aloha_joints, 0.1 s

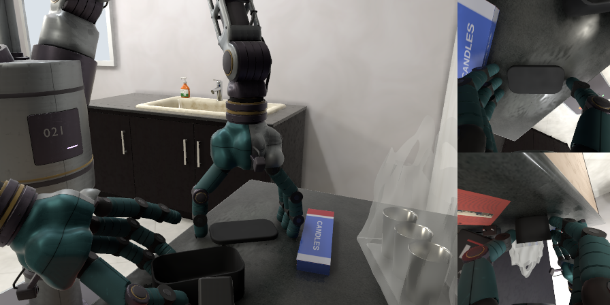R joints 64 78 52 97 -38 17 -155, 761 -177 869, 46 68 -57, -78 62 12, 80, tips 0 -57 232, 37 49 234, 0 52 235, -37 124 232. L joints -5 65 -2 85 -33 37 77, 745 82 847, 0 1 -100, -71 -71 0, 168, tips 0 100 232, 37 -97 235, 0 -97 235, -37 -97 235. Torso joints 220. Camera 1138 -534 1228, -56 78 -29, 81 58 0
[-0.092, 1.130, -0.027, 1.479, -0.570, 0.641, 1.343, 0.83, 0.000, 0.100, 0.232, 0.037, -0.097, 0.235, 0.000, -0.097, 0.235, -0.037, -0.097, 0.235, 1.123, 1.361, 0.902, 1.701, -0.668, 0.301, -2.704, 0.40, 0.000, -0.057, 0.232, 0.037, 0.049, 0.234, 0.000, 0.052, 0.235, -0.037, 0.124, 0.232, 0.220]

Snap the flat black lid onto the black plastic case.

[-0.090, 1.130, -0.025, 1.477, -0.570, 0.642, 1.340, 0.83, 0.000, 0.098, 0.232, 0.037, -0.096, 0.235, 0.000, -0.096, 0.235, -0.037, -0.096, 0.235, 1.123, 1.362, 0.903, 1.701, -0.669, 0.300, -2.706, 0.32, 0.000, -0.047, 0.230, 0.037, 0.043, 0.234, 0.000, 0.042, 0.233, -0.037, 0.125, 0.232, 0.220]
